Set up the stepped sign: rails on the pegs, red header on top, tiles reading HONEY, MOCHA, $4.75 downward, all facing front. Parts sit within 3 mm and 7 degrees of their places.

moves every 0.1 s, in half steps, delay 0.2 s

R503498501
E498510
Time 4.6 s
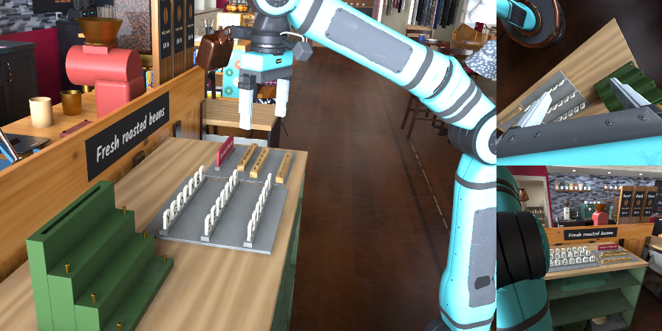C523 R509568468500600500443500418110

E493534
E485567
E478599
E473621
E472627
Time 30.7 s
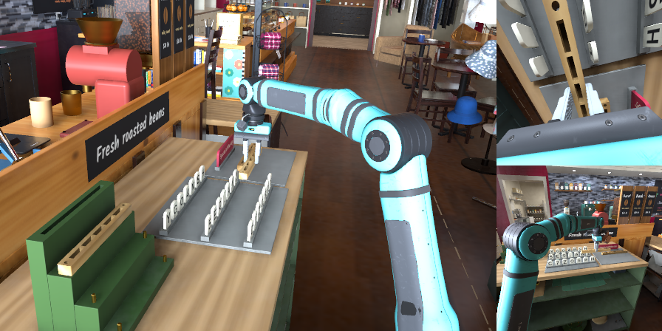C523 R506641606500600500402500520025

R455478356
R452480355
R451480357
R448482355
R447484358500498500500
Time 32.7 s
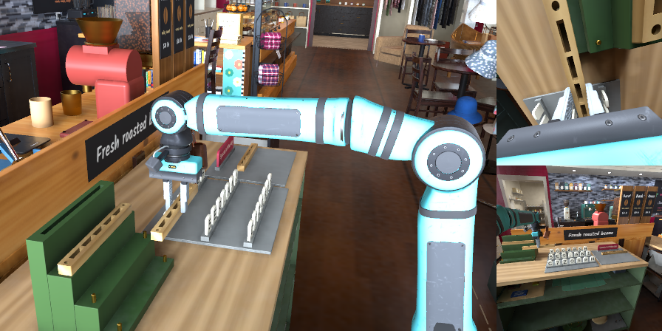C523 R461631494501600501402500519025

R436494364
R434496364
R438502373
R446508388
R459518414
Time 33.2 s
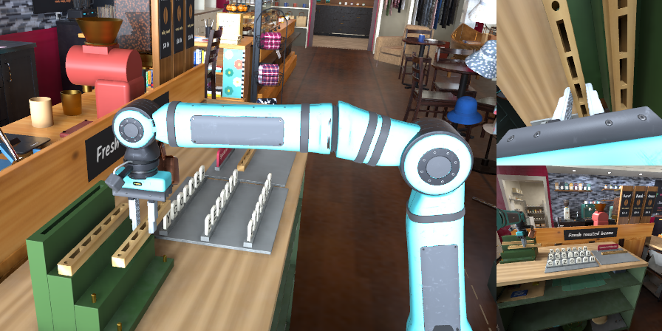C523 R448631467501600501402501518025

R474522446
R487520472
hold
hold
hold
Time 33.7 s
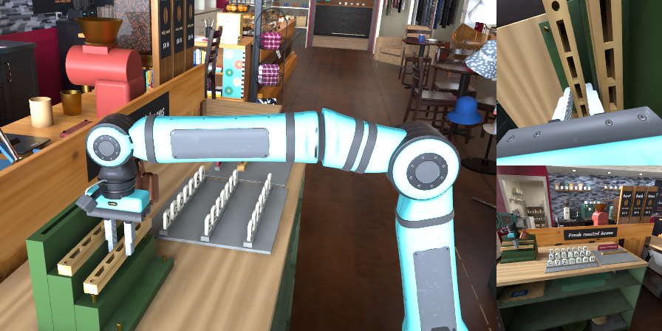C523 R441635454501600500402501518025

hold
hold
hold
R504496501
R505496503
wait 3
R502498502
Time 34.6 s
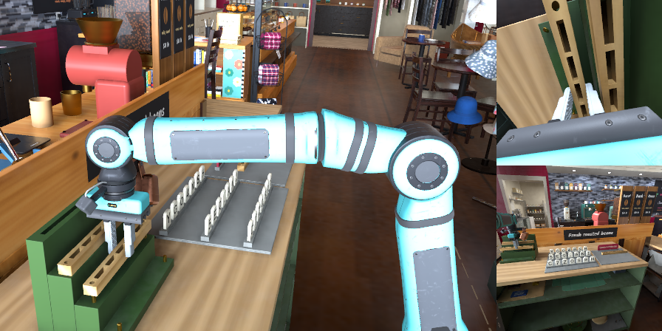C523 R441635454500600500402500518025

hold
R502502502
R504504499
R504508499
R504510499
R502512502
R502512502
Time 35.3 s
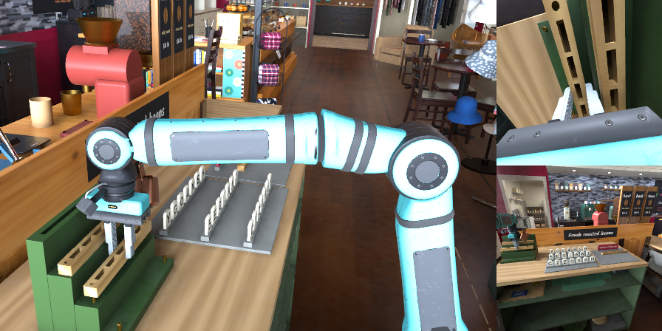C523 R441636454500600500402500518025

R502512502
R504512499
R504510499
R502506500
hold
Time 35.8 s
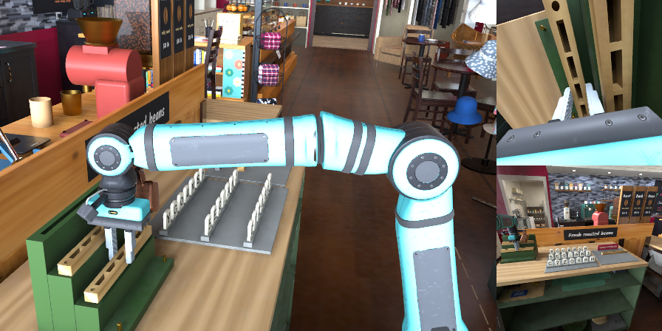C523 R441639454500600500402500518025

hold
hold
R504498501500500502510
R504498501500500502504
hold
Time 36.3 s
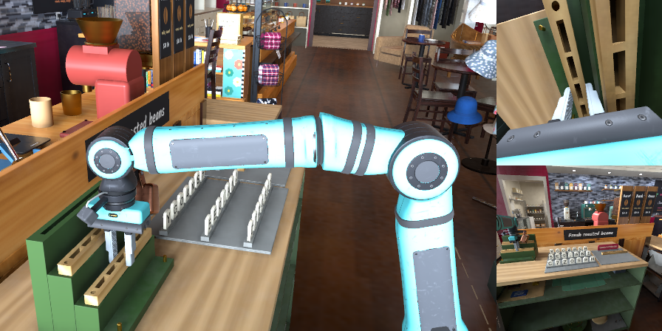C523 R441640454500600500402500518025

R500488502
R502472502
R510458510
R517452527
R533454557
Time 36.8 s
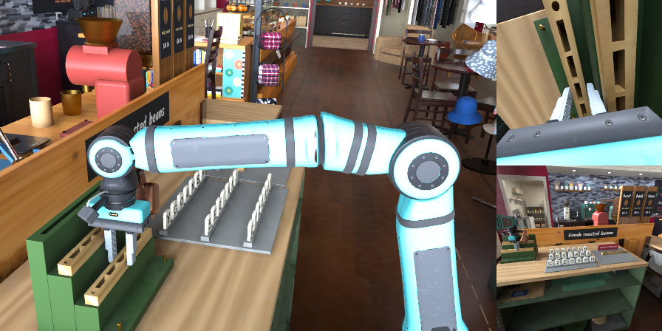C523 R441639454500600500402500518029

R547460589
R558468615
R562476629
R561484635
R560490638
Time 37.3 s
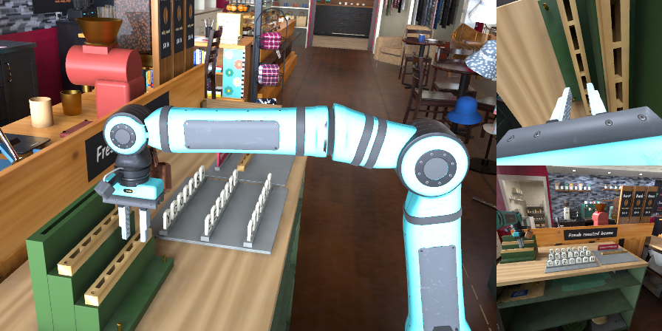C523 R447631466500600500402500518029

R558494640
R556498642
R555502645
R553504645
R551506645
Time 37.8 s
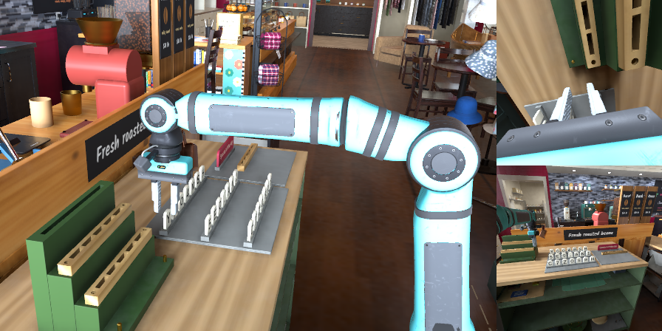C523 R458630493499600499402500518029

R548506644502502500507
R546508644
R545510646
R544512646
R544514646
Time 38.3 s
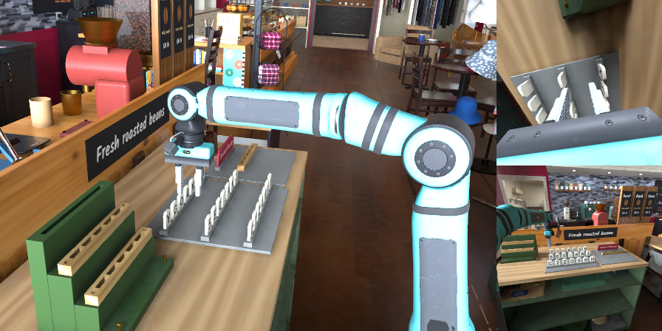C523 R468631521499600499402500519036

R542514645
R540516645
R540516645
R540516647
R538516647
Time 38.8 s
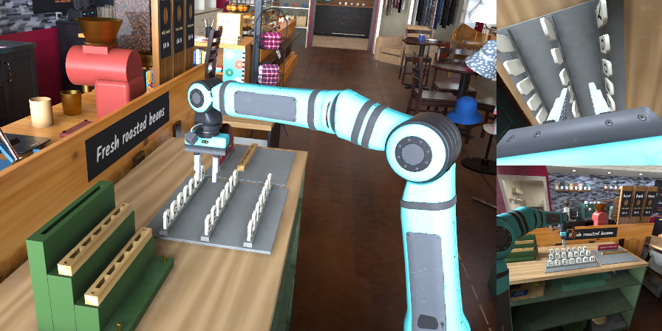C523 R476634550499600499402500519036

R538518645
R536520646
R536520644
R536520644
R536520644
